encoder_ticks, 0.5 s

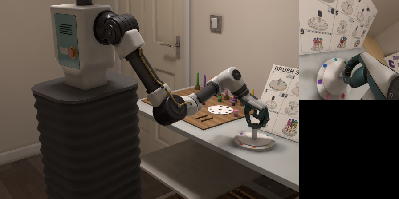R joints 6 32 96 -2 -83 59, 433 -497 84, -3 -4 -100, 54 -84 2, 22, tips 15 26 124, 24 63 125, 6 63 125, -10 43 56, -22 42 50. Torso joints 402. Base. Camera -882 -1218 691, 67 67 -32, 70 -71 -3
2116,2409,3138,2028,1108,2716,22,15,26,124,24,63,125,6,63,125,-10,43,56,-22,42,50,402,0,0,2048

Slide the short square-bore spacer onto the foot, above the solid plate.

2108,2370,3063,1988,1189,2723,7,16,48,118,23,55,122,6,51,120,-10,43,56,-21,42,50,402,0,0,2048
